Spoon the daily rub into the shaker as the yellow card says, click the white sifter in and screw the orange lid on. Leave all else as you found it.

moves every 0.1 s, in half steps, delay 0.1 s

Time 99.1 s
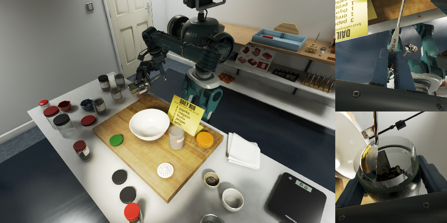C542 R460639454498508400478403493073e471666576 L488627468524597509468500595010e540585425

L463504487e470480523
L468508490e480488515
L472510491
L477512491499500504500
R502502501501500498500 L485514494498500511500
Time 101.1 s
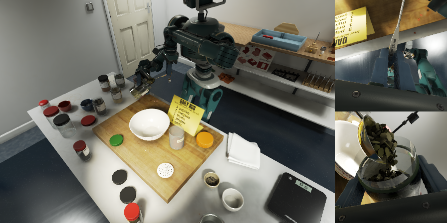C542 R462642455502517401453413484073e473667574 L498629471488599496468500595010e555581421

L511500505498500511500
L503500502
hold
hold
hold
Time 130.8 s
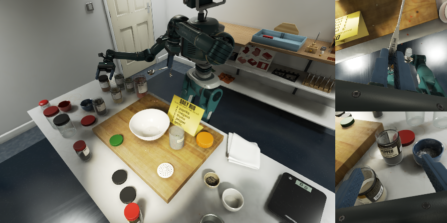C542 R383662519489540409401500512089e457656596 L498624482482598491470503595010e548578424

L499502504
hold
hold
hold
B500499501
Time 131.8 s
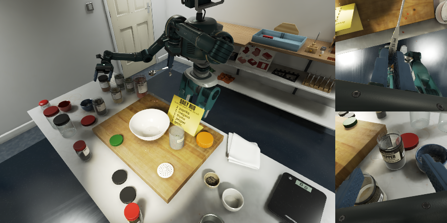C542 R382662511495541409400500505089e451656593 L498625483482598493462500593010e552578427

B514469560
B513471558
B512474551
B509479540
B506486527
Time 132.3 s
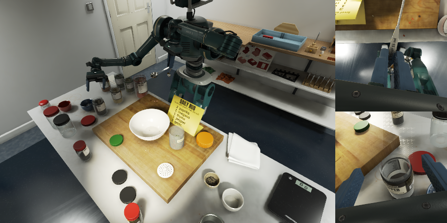C542 R380662485515541410401500484089e430656580 L499625483484598489444500583010e564578439

hold
hold
hold
hold
R499502502
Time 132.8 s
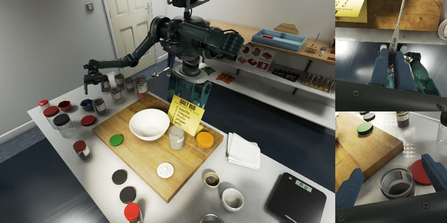C542 R380662479519541411402500480089e426656576 L500625483484598489440500580010e566578442

hold
hold
hold
hold
hold
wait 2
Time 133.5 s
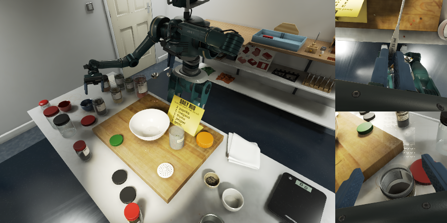C542 R380662480519541410402500480089e426656576 L499625483484598489440500580010e566578442

hold
R501518496
R502538489
R505562482
R507578476
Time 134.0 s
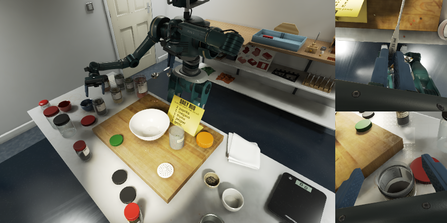C542 R380668478519540410402500480089e426657576 L500625483484598489440500580010e566578442

R508578474
R506564477
R503542485
R502522494
R501508498
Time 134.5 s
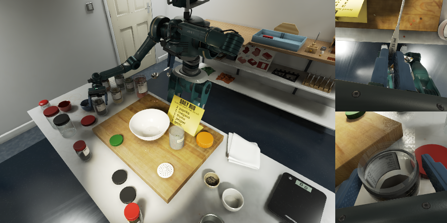C542 R382684473519540410402500479089e430658570 L499625483484598489440500580010e566578442

R500502500
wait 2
R500500500
hold
R500500500500500500460
R500500500500500500460 L492498512
R500500500500500500460 L482496529
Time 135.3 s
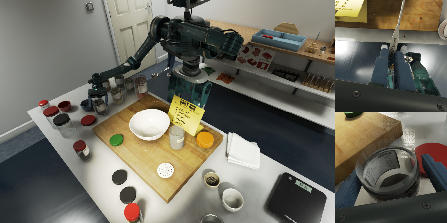C542 R382684473519541411402500480086e430658569 L499625483484598489440500580010e566578442

R500500500500500500460 L467492552500498500500
R500500500500500500490 L451490571500496500500
R500500500500500500490 L453490572
R499500502500500500490 L461492560500498500500
L478496536
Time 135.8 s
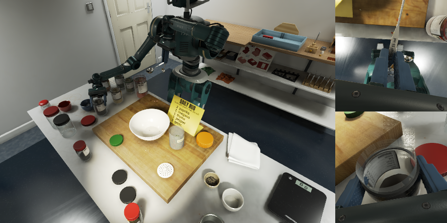C542 R382684473519541411402500480072e430658569 L490623497485598488438501579010e548571447

R500498500 L490498515
R501488498
R505474496
R513452495
R526430491
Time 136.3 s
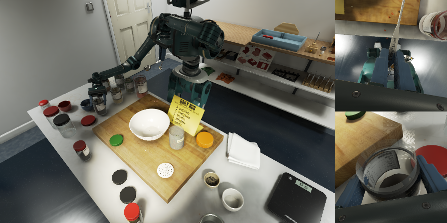C542 R382682472519541411402500480072e430658570 L487623501485598488438500578010e542569450

R543412486495498507500
R560404483493494514500
R576410484485490526500
R586416489478488536500
R593426491476486542500
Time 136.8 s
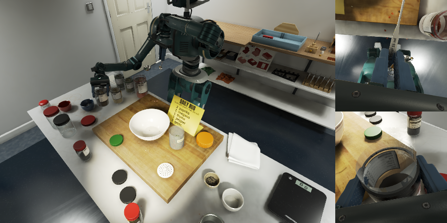C542 R395660469517538409403488477072e432662573 L487623501485598488438500578010e543569450

R597430494474484545500e522522520
R600440496474484545500e522522518
R600446496474484545500e524522514
R602454497473484547500
R603460498473484547500
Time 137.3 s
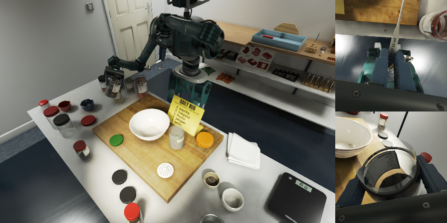C542 R421642467517523404421445473072e439669578 L487623501485598488438500578010e543569450

R605468502476484542500
R602474507479486537500
R590484511485490529500
R573492514491494516500
R548498511495496507500
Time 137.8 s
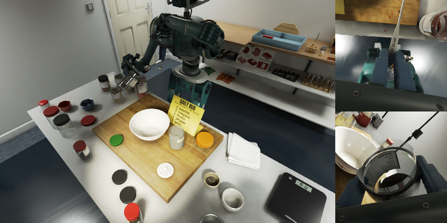C542 R448634468523511403450416479072e446673581 L487623501485598488438500578010e543569450

R526502508
R512502504
hold
hold
hold
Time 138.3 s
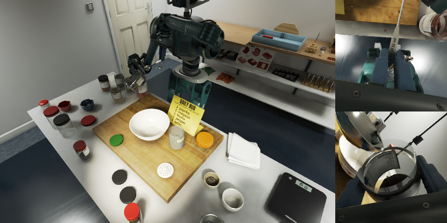C542 R455634470524509403453414480072e449675582 L487623501485598488438500578010e543569450

hold
hold
hold
hold
hold
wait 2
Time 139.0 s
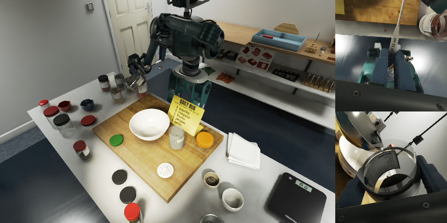C542 R455634470524509403453414480072e449675582 L487623501485598488438500578010e543569450

R500500500499500502500
R502498501495500507500 L498498499505500496500
R503494502489500512500 L495496497510500490500
R505490503484500520500 L490496490515500481500
R504486505478500529500 L484494489520500475500
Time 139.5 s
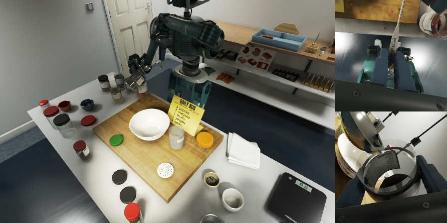C542 R456634470524507403457412483072e449675583 L487622501489599491438500578010e542570449

R504486505478500529500 L478492482522500471500e476518500
R503488502480500522500 L471492478522500471500e471516504
R502492501487500515500 L465492473520500475500
R500496500494500508500 L461492468518500478500
L459496467515500481500
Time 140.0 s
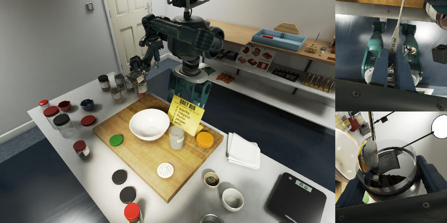C542 R456631471523495403477403499072e447675587 L480620496513599511438500578010e535576450

L461500468509500487500
L465504473503500495500
L468508476
L471512475498500503500
L473516479494500505500
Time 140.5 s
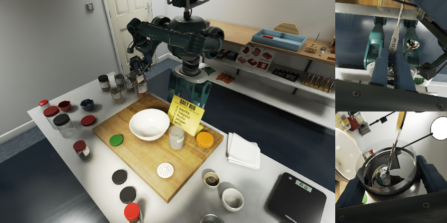C542 R456631471524495403478403500072e447675587 L470620488523596519438500578010e527580452

R500500500501500498500 L481516485492500509500
R502500501503500495500 L488518492492500512500
R502502501505500493500 L498520499490500515500
R502504501507500490500 L505522503489500516500
R501506503509500487500 L512516508491500513500e524490490
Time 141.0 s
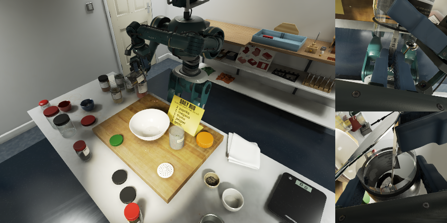C542 R457631471523497403475403497072e448675587 L466625485515598512438500578010e527581452

R502508504513500485500 L515510513494500508500
R503508502515500481500 L519502515
R502508501515500481500 L522496518
R502508501514500483500 L530490523500500500500
R502506501512500486500 L537486531498500503500
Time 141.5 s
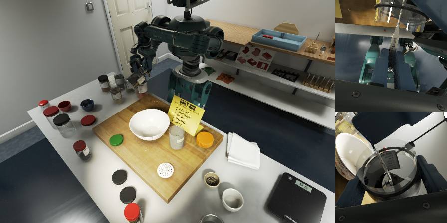C542 R457633472524505403460409486072e450676585 L470627488508599507438500578010e532579450

R502504501508500491500 L546482536493498507500
R502502501503500495500 L550480540489500512500
R500502500502500497500 L549486538484500520500
R500500500 L544492535480500525500
L533496525482500522500
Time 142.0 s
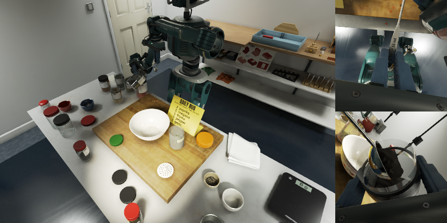C542 R457634472524509403453414480072e451676583 L482623497498600498438500578010e539574449

L522498518489500516500
L509500508494500508500e511484505
L503500502
hold
hold
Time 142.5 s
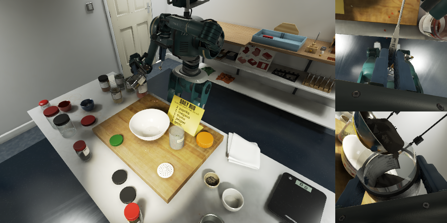C542 R457634472524509403453414480072e451676583 L487623501485598488438500578010e543568450

hold
hold
hold
hold
hold
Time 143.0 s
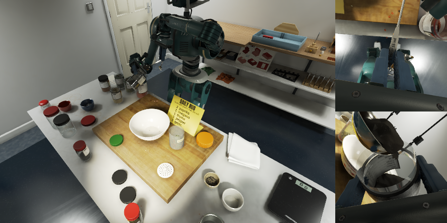C542 R457634472524509403453414480072e451676583 L487623501485598488438500578010e543568450

hold
L500500500499500502500
R498500499501500498500 L499498497
R493500495505500493500 L501490488500504500500
R485500490508502488500 L502482472500510500500
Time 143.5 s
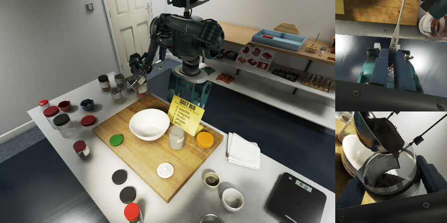C542 R457634472524510403452415479072e451676583 L487623501485598488438500578010e543568450

R470498480515502481500 L507476447499516502500
R451496476521504473500 L511476425499520502500
R427496479521506466500 L514482410499522502500
R408506485521510463500 L514490403497524501500
R394522495521514463500 L516496402497524501500
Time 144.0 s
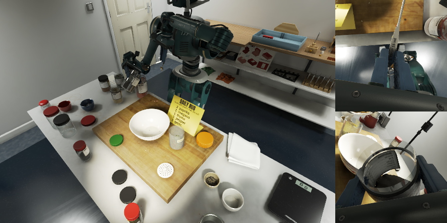C542 R446634467525519405436430470072e446672575 L489617486482598491450499587010e556574444

R387536502522516464500 L519502402500524500500
R386548507522518464500 L522504401499524502500
R388556508521518463500 L525508403497524501500e561532496
R394564510519516465500 L527510404497524501500e556528500
R397568509519516465500 L527512404499524502500e550528501
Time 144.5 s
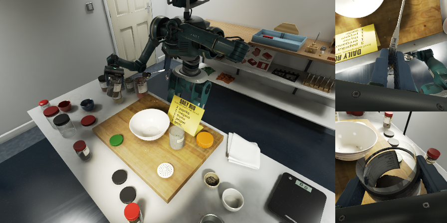C542 R417644467520530407412463470072e439667574 L495618459480598495471499596010e574586440

R402574508519516465500 L530514404499524502500
R407580509519514469500 L531518405497526501500
R416588513514512476500 L532520408497526501500
R429590514510508482500 L534520409497524501500
R447586514506506492500 L536522408499524502500
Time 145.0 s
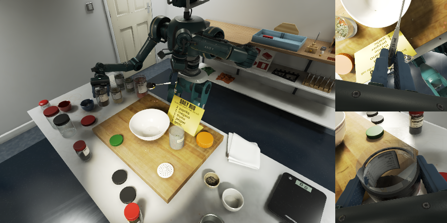C542 R392665470519539410403496478072e433661571 L503623434479598500494499600010e585593440

R462576510 L537526411499526502500
R478560507 L538530412497526501500
R488542504 L538532412497524501500e504506501
R496524502 L539536415497524501500
R499512502 L541540419497526501500
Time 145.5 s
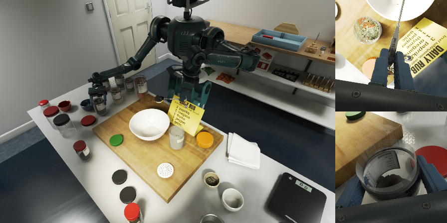C542 R382683473518540410402500480072e431659568 L513630410478597505517499598010e589597441

L542546422497528501500
R500504500 L538552424499528502500
L533562431500528500500
L528568439496528499500
L516564453485528504500
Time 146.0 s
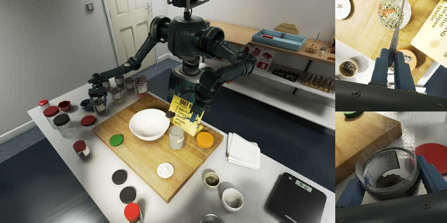C542 R382684473518540410402500480072e431658568 L524643390479597511541499591010e584601439

L508554464474526509500
L500532476457522514500
L494512484443520519500e592506529
L491496492434520525500
L491492496432520528500
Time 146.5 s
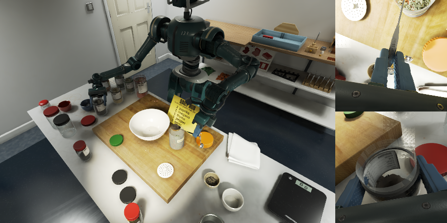C542 R382684473518540410402500480072e431658568 L526655380471595486559529575010e594606442

L491490499432520528500
L492488502433520527500
L493488503439520526500
L493490503446520526500
L493492503459518520500
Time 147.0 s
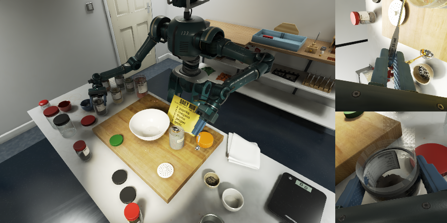C542 R382684473518540410402500480072e431658568 L524653380444562444556577530010e614607454

L493496503477512513500
L494496501487506508500
L498498499491504506500
L498498499491506506500
L499498497489506505500
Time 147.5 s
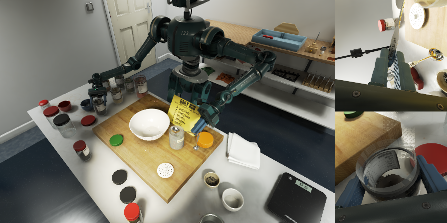C542 R382684473518540410402500480072e431658568 L523652380432541439548588505010e617608457

L498498499489504505500
L499500502492504504500
L498502503495504504500
hold
L500500500497502501500
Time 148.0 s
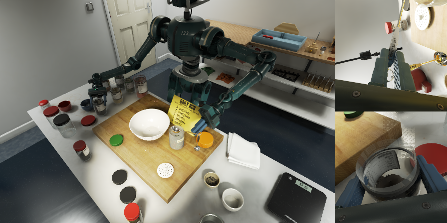C542 R382684473518540410402500480072e431658568 L523651380428533439544589496010e618608457

hold
hold
hold
hold
hold
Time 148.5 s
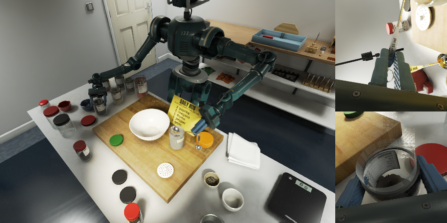C542 R382684473518540410402500480072e431658568 L523651380427533440544589495010e618608457

hold
hold
hold
hold
hold
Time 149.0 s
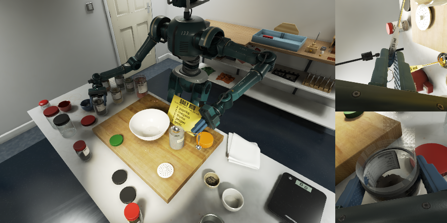C542 R382684473518540410402500480072e431658568 L523651380427533440544589495010e618608457

hold
hold
hold
R500504500500498500517 L501498503496498499500
L501496506488494499500
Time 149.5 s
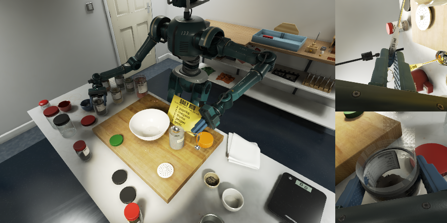C542 R382684473518540410402500480072e431658568 L523651380427533440544589495010e618608457

R500502500500500500500 L504490512480492498500
R502498501 L504482515472490498500
R501494503 L504484515466494501500
R498490506 L503486514461502504500
R494478515 L500490510458510508500
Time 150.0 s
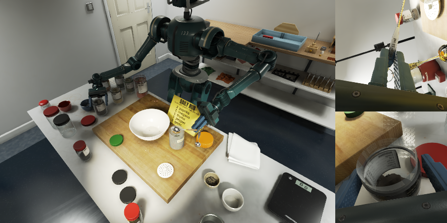C542 R382684473519540410402500480089e431658568 L524648383432520429546586479010e619607458

R492464526 L497492508459516510500
R489448544500492500500 L495496507457522514500
R489438565502482501500 L498498506451526518500
R499438582503466502500 L497500508449532521500
R518446590503448502500 L497498508449536521500e448546467
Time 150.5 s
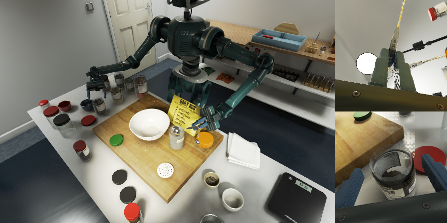C542 R380674483524541412403499474089e428658574 L524646385421484441530574440010e615612455

R544456588503438502500 L500500507455532520500e444542469
R568468581503432502500 L499500504464524517500
R584480565505434503500e482480509 L499502504476514510500
R589488544506438502500e488482511 L501500503489506505500
R574494527504452501500e489486505
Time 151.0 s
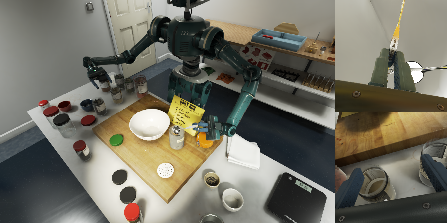C542 R393663504563546437430499429089e420650580 L523647387415455473501550413010e603623448

R547498513502470501500e494492501
R523500506500484500500e497496501 L500498500500500500500
R509500501
hold
hold
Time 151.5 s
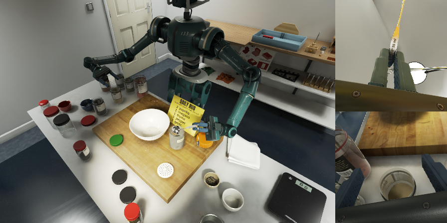C542 R404663508576547456450500413089e418648580 L524647387415455474500549413010e603623448

hold
hold
hold
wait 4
R503510499 L501500498508494498500
R503524499e500502507 L502500497521486495500
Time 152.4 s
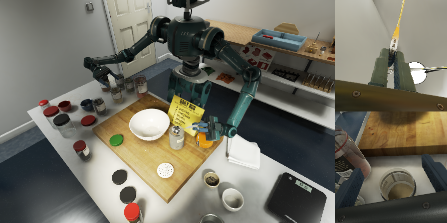C542 R404663508577547456450500413089e418648580 L524647387415455474501549413010e603623448

R506542499e498500513 L502496497536474491500
R506556499e498500513 L505496496548464487500
R507558497e503504507 L506498499553464486500
R505552496 L504498501551466486500
R506544495 L503498502547468488500
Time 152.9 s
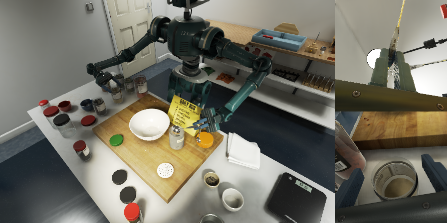C542 R406675507577547456450500413089e418649582 L525646386424480438528576442010e614613454

R507538497 L503500502544472489500
R506532499 L503502502542474492500
R503526499 L504500501539474493500
R501520498 L507502500541474494500
R501514498 L506504502542474495500
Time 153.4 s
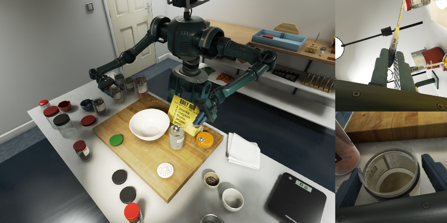C542 R407684506577547456450500413089e420651581 L526646386443515419545588484010e619608459

R501508498 L506506502543474493500
R500504500 L505506503543474493500
L507506505542474495500
L505506506538478494500
L504504505528484495500
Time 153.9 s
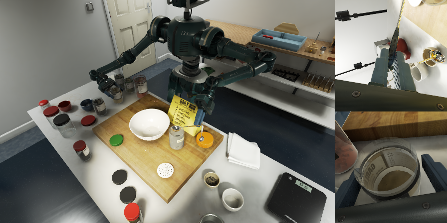C542 R407686506577547456450500413089e420651580 L528647387465549420548583529010e617608456

L501502503516490499500
L499500502507496500500
L500500500
hold
hold
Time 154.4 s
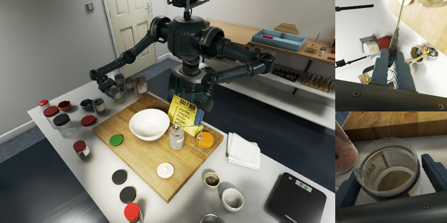C542 R407686506577547456450500413089e420651580 L528647388470558424548578541010e614608454

hold
hold
hold
hold
hold
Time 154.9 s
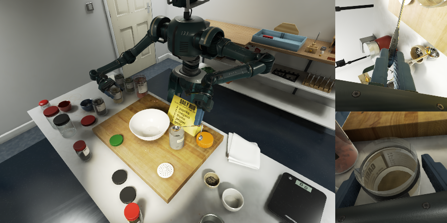C542 R407686506577547456450500413089e420651580 L528648388470558424548578541010e614608454

R500500500500500500460 L497486505503494502500
R500500500500500500460 L489470512509488504500
R500500500500500500460 L469452527516480509500
L451442544524474511500
L432446560528470512500e417498448
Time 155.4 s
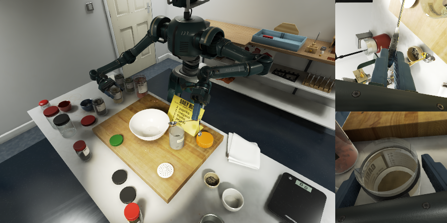C542 R407686506577547456450500413086e420651580 L524640392476563426539576552010e611609452

R500500500500500500460 L423454573528468512500e398498447
R500500500500500500460 L419462583527468514500e388496452
R500498500500500500490 L422472592530468513500e388494462
R501486498500500500490e500500500 L426476600528470512500e387490471
R503470492500500500490e497494505 L430480605527470514500e396470482
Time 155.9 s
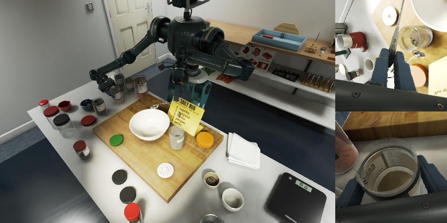C542 R407685506577547456450500413073e420651580 L504629413487578439511562578010e585608439

R509448484e495496504 L438486611525470513500e411448492
R514426473497502501500e493490500 L446486613526470511500e422430500
R524414461492504504500 L454488619526472511500e434424508
R533410455486506510500 L461490624527472514500e443420516
R542418456476512517500 L472494626527472514500e451416525
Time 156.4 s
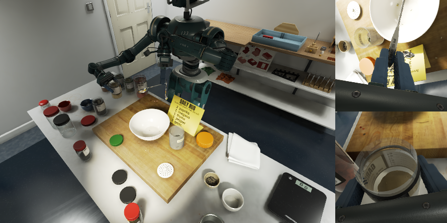C542 R411668499574548453449496414073e419650581 L489625443493589455482543589010e561594438

R547426460466518525500 L478494628528470512500e457426527
R549436461461520529500 L485494631528470512500e455452523
R551440457461520529500 L493494631527472514500
R556444454460520530500 L503496630527472514500
R559448453460520530500 L508496629528470512500
